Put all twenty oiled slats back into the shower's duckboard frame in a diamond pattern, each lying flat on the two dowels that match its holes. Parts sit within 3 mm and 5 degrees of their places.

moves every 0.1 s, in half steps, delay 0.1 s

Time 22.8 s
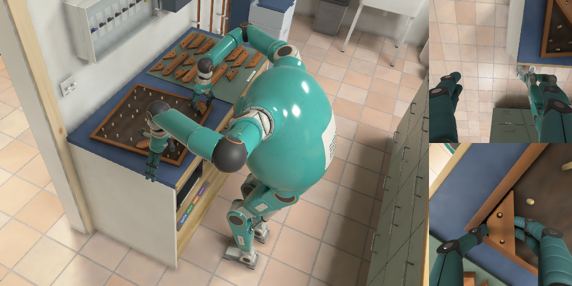C545 R500793600497600500409497459038t500473645i512528647m488529647e549722657 L468745463500600501541500591126t500575645i512426647m488426647e520675411

Rt500518494m500485496
Rt500509498i500492499m500493499
Rt500499500i500501500m500501500
Rt500498500i500502500m500502500
Rt500497500i500503500m500503500
Rt500496500i500503500m500503500
hold
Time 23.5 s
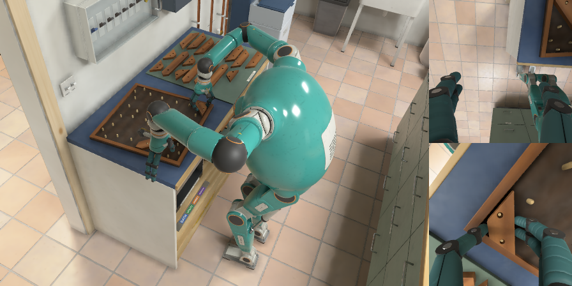C545 R499793600497600500409497459043t500471645i512531647m488532647e549722657 L468745463500600501541500591126t500575645i512426647m488426647e520675411

Rt500496500m500501500
Rt500496500
Rt500495500
hold
R504486500t500495501
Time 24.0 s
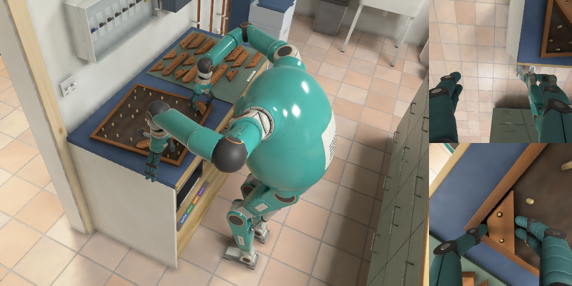C545 R499793600497600500409497459046t500470644i512532647m488533647e549722657 L468745463500600501541500591126t500575645i512426647m488426647e520675411

R506464504t500495501
R519454529500506500500t500495501e530462519
R539460564500514500500t500499500e568456534
R557476590499518498500t500501500e599460542
R566490603499520498500e615464538
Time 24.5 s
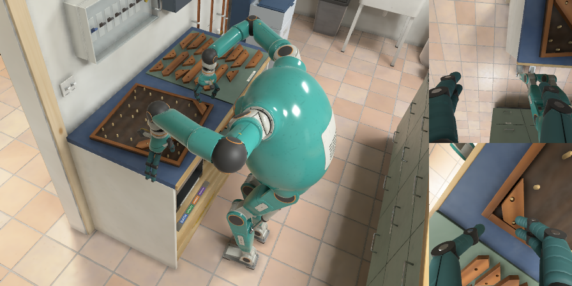C545 R507784612497600500406498466051t500465645i512533647m488533647e563713663 L468745463500600501541500591126t500575645i512426647m488426647e520675411

R569498606500522500500e622462529
R568500607500524500500e620458517
R568500607500524500500
R568500607499522498500
R568500607501522497500
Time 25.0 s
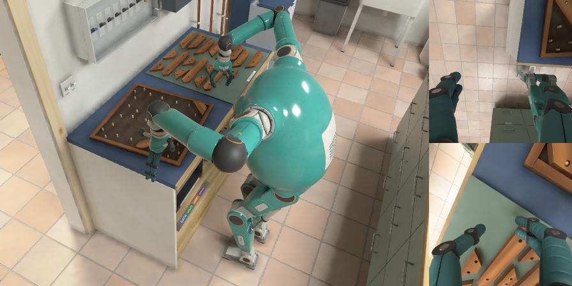C545 R526784641498600500401498487050t500466645i512533647m488533647e594702667 L468745463500600501541500591126t500575645i512426647m488426647e520675411

R568498607502522499500
R568500607500524500500
R568500607500524500500
R568500607500522500500
R569500606500522500500
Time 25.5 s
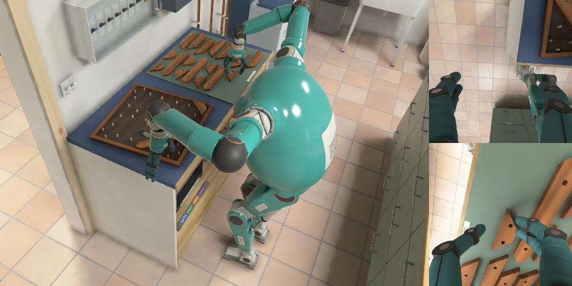C545 R544784670498600500400498508050t500466645i512533647m488533647e612692661 L468745463500600501541500591126t500575645i512426647m488426647e520675411

R569500606502522499500
R568500607501524497500
R568500607499524498500
R568500607500522500500
R566504603502522499500
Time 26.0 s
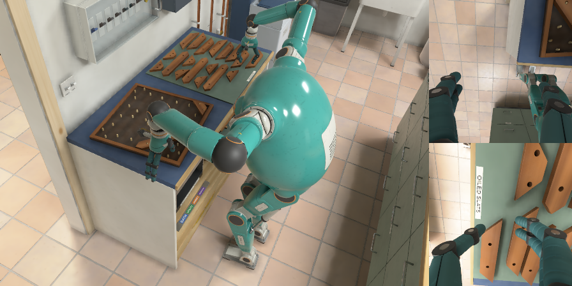C545 R563784699498600500404498529050t500466645i512533647m488533647e616689659 L468745463500600501541500591126t500575645i512426647m488426647e520675411

R562510597502520499500
R550520577502516499500
R532530552502512499500
R519526527502508499500
R506512511
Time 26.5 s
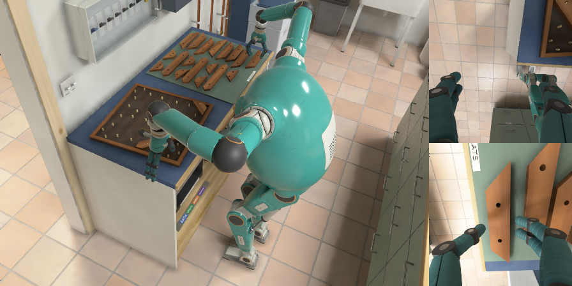C545 R574789716499600500409499542050t500466645i512533647m488533647e613695662 L468745463500600501541500591126t500575645i512426647m488426647e520675411

R501502502
hold
hold
R502506499
R503516497
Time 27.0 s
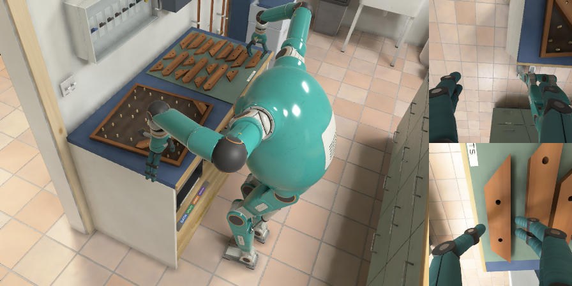C545 R574790717499600501409498542050t500466645i512533647m488533647e613695662 L468745463500600501541500591126t500575645i512426647m488426647e520675411

R502522495498498501500
R501520497
R500514500500500500500
R500512500
R500508500
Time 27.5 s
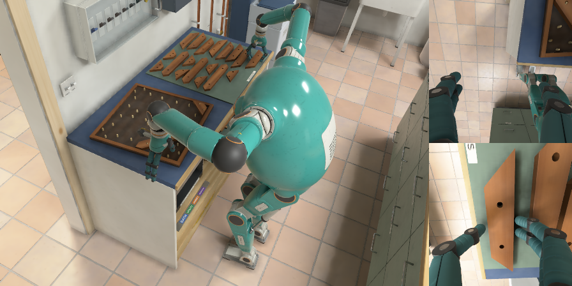C545 R575794716498600501409498542050t500466645i512533647m488533647e612697663 L468745463500600501541500591126t500575645i512426647m488426647e520675411

R500504500
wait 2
Rt500505500i500495500m500495500
Rt500510500
Rt500505500i500495500m500495500
Rt500501500i500494500m500495500
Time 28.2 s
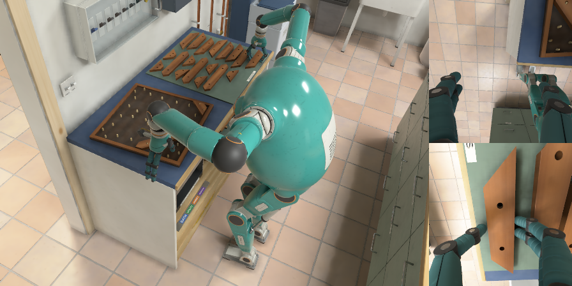C545 R575795716498600501409498542042t500471645i512530647m488530647e612697663 L468745463500600501541500591126t500575645i512426647m488426647e520675411

Rt500504499i500495499m500496499
Rt500512497i500491498m500491498
Rt500521494i500487496m500487496
Rt500521493i500486496m500486496
R500494500t500521493i500484495m500485496
R499470496
R491450486m500484496
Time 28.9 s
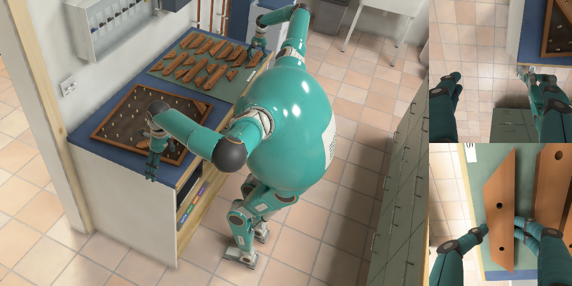C545 R575794716499600501409498542038t500472645i512528647m488528647e612696662 L468745463500600500541500591126t500575645i512426647m488426647e520675411

R471448451500506500500
R452458417501510502500
R440476396501510502500
R435492388501512502500e515488490
R434500386498512501500
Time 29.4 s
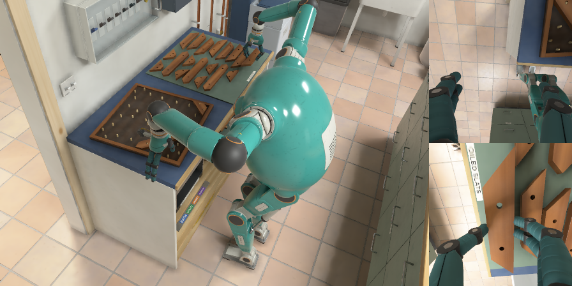C545 R564784698498600502412497547038t500472645i512528647m488528647e618687658 L468745463500600500541500591126t500575645i512426647m488426647e520675411

R432498387499512503500
R436502385500512500500
R435500383500512500500
R433500384499514503500
R434500386499514503500
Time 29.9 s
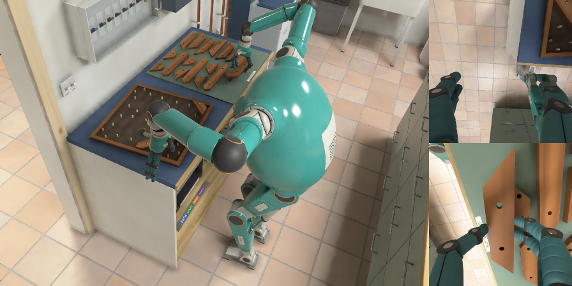C545 R546783667497600503418496557038t500472645i512528647m488528647e613691661 L468745463500600500541500591126t500575645i512426647m488426647e520675411

R435502388501512502500
R434500386501512502500
R434500386501512502500e409552525
R434500386498512501500e393550516
R434500386500512500500
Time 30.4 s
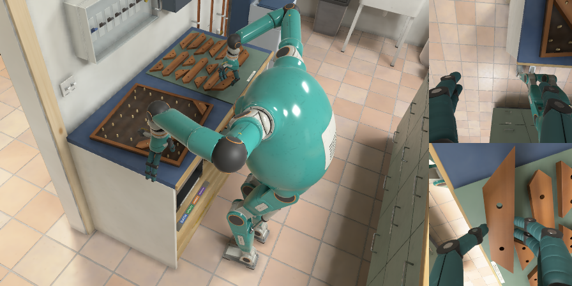C545 R528784636496600504425494565038t500472645i512528647m488528647e591704667 L468745463500600500541500591126t500575645i512426647m488426647e520675411

R434500386501514502500
R434500386501514502500
R434500386501512502500
R434500386501512502500e365538446
R434500386501512502500e370530431
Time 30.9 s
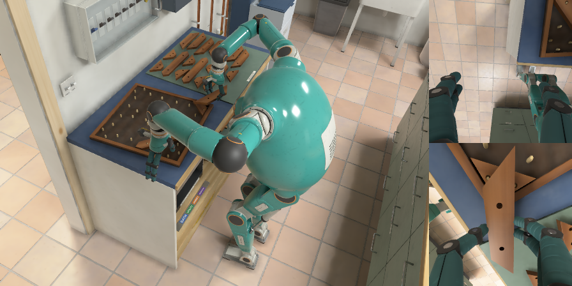C545 R510784605495600505433493574038t500472645i512528647m488528647e555717660 L468745463500600500541500591126t500575645i512426647m488426647e520675411

R434500386501512502500e379526421
R434502386501512502500e387524410
R432500387501512502500e397518402
R434500386501512502500e408512396
R436500385501512502500
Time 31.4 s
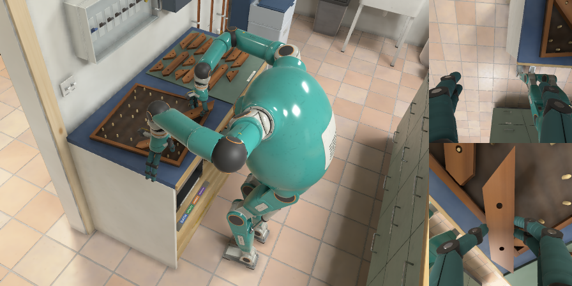C545 R492784574495600507442492581038t500472645i512528647m488528647e525723635 L468745463500600500541500591126t500575645i512426647m488426647e520675411

R434498386501512502500
R434498386501512502500
R435500388501510504500
R436506391501510504500e467496376
R442512402501510502500e478496382
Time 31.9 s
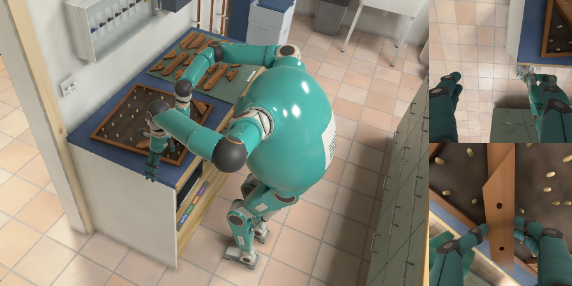C545 R475784544495599509451490587038t500472645i512528647m488528647e510724602 L468745463500600500541500591126t500575645i512426647m488426647e520675411

R458520428499508503500
R473526457499504503500
R487516481
hold
hold
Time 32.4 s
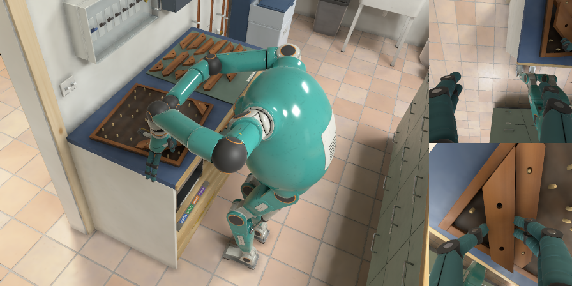C545 R467788530495599510456489589038t500472645i512528647m488528647e509725588 L468745463500600500541500591126t500575645i512426647m488426647e520675411

hold
R496502501
R494506502497502499500
R494508502
R496508501
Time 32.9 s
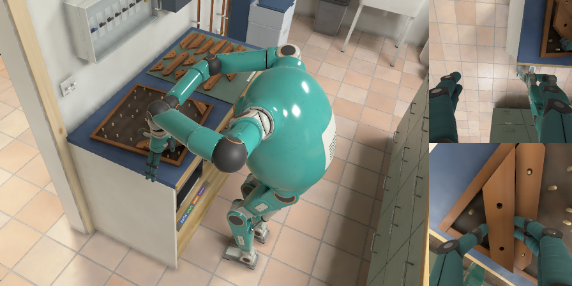C545 R466789530496600509456490589038t500472645i512528647m488528647e509726588 L468745463500600501541500591126t500575645i512426647m488426647e520675411

R500508500
R502508499
R500506500
hold
hold
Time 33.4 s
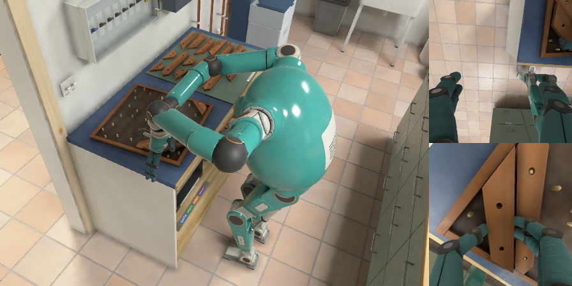C545 R466791530496600509456490589038t500472645i512527646m488527647e509727588 L468745463500600501541500591126t500575645i512426647m488426647e520675411

R498502501501500497500t500512497i500491498m500491498
Rt500501500i500499500m500499500
Rt500499500i500501500m500501500
Rt500498500i500503500m500503500
Rt500498499i500505500m500505500
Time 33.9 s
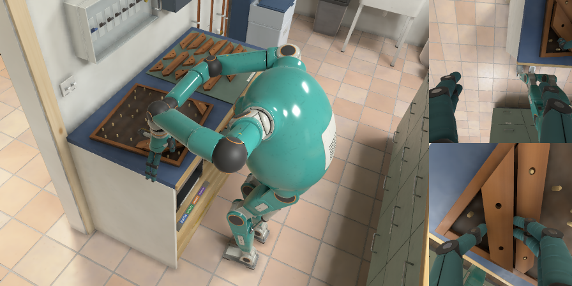C545 R466791530497599509456490589042t500469646i512528646m488528646e509727587 L468745463500600501541500591126t500575645i512426647m488426647e520675411

Rt500497499i500505500m500505500
Ri500506500m500506500
Ri500506501m500506501
Ri500507501m500507501
Ri500507501m500507501
R501492508i500507501m500507501
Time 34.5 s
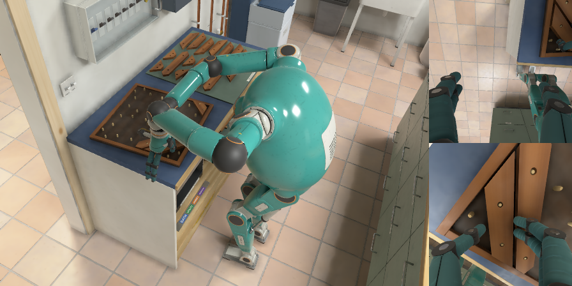C545 R466791530497600509456490589047t500466645i512530646m488530646e509727587 L468745463500600501541500591126t500575645i512426647m488426647e520675411

R504472516i500508501m500508501
R515460535498498501500i500502500m500502500
R534468568498492501500i500498500m500498500e508484591
R552484600497486499500t500500501m500496500e519492621
R558496615499484496500i500497500e534498630
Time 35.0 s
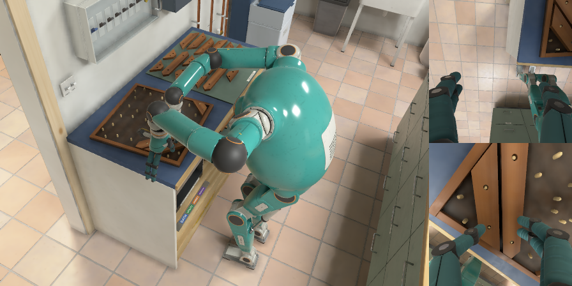C545 R473784544495600508451491587052t500466645i512535647m488535647e511723605 L468745463499600501541500591126t500575645i512426647m488426647e520675411

R562502620499484496500
R561500618499484496500
R561500618499482496500
R560500621499482498500
R560500621499484498500e587484606
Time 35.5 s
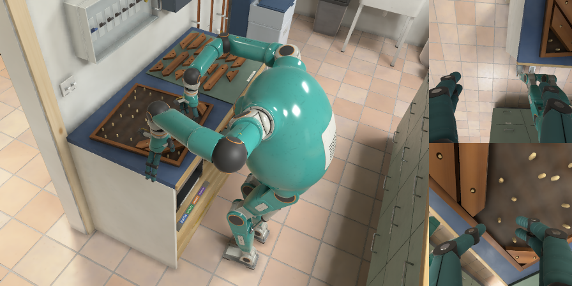C545 R489784576495600506438492578050t500466646i512533647m488533647e528724638 L468745463500600501541499591126t500575645i512426647m488426647e520675411

R559500619499484496500e596478597
R559502619499484496500e605476587
R559500619499484498500
R561502618499484496500
R559500619499482496500
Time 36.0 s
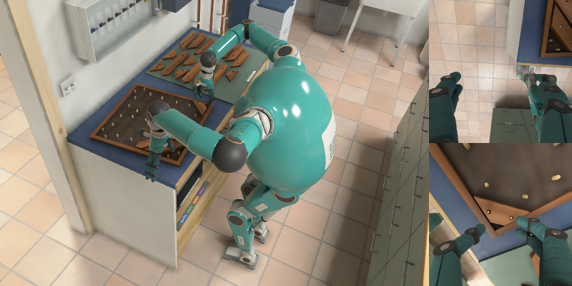C545 R505784608496600504427495568050t500466646i512533647m488533647e557717661 L468745463500600501541500591126t500575645i512426647m488426647e520675411

R558500617499482498500
R558500617499484498500
R559500619499484498500
R559498619499484498500
R559500619499484498500
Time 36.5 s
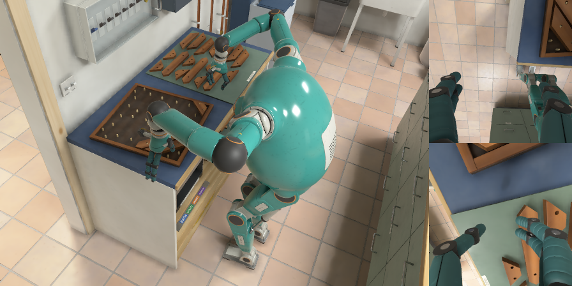C545 R521784640497600502417496556050t500466646i512533647m488533647e589706667 L468745463500600501541500591126t500575645i512426647m488426647e520675411

R557500620499482498500
R556504616499482498500
R554508610501484497500
R548518593501486497500
R533528565500490500500
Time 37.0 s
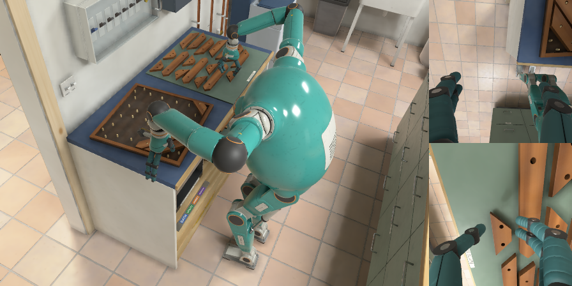C545 R536786669499600501410498543050t500466646i512533647m488533647e605698665 L468745463500600501541500591126t500575645i512426647m488426647e520675411

R518528538500494500500
R508516516
hold
hold
hold
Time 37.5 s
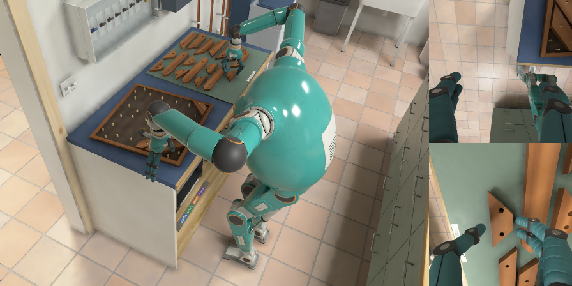C545 R538790674499600501409498541050t500466646i512533647m488533647e606698664 L468745463500600501541500591126t500575645i512426647m488426647e520675411

R499508498
R499518498500502500500
R499520498
R500516500
R502514499
